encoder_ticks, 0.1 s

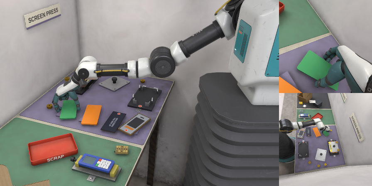R joints 47 4 39 9 -49 -11, 675 -261 17, 0 0 -100, 100 10 0, 68, tips 15 -3 125, 24 84 126, 6 76 125, -10 41 66, -21 39 60. Torso joints 406. Base. Camera 412 753 687, -5 -86 -50, -100 3 4
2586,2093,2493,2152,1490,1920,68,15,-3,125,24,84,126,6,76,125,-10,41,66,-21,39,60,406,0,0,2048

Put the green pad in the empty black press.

2586,2093,2493,2152,1490,1919,50,15,11,126,24,78,125,6,70,123,-10,41,63,-21,39,57,406,0,0,2048
